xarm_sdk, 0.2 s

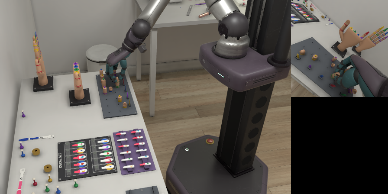R 461 -223 814, 0 0 -100, 99 -12 0, 9, tips 14 33 125, 24 58 126, 6 58 126, -10 40 66, -21 39 60. Base. Camera 922 966 1629, -37 -72 -58, -90 44 1
arm.set_servo_cartesian([460.9, -222.6, 814.4, -180.0, 0.0, 83.1])
arm.set_gripper_position(84)
arm.move_thumb(14.5, 33.1, 124.7)
arm.move_index(24.2, 57.5, 126.0)
arm.move_middle(6.5, 57.7, 125.7)
arm.move_ring(-9.6, 40.4, 65.7)
arm.move_little(-21.3, 39.1, 59.7)
base.move(0.0, 0.0, 0.0)

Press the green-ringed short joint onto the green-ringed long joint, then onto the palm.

arm.set_servo_cartesian([460.8, -222.6, 813.9, -179.9, 0.0, 83.1])
arm.set_gripper_position(0)
arm.move_thumb(15.4, 41.1, 121.7)
arm.move_index(23.2, 55.5, 124.0)
arm.move_middle(6.5, 56.7, 123.7)
arm.move_ring(-9.7, 41.1, 65.1)
arm.move_little(-21.3, 39.1, 57.7)
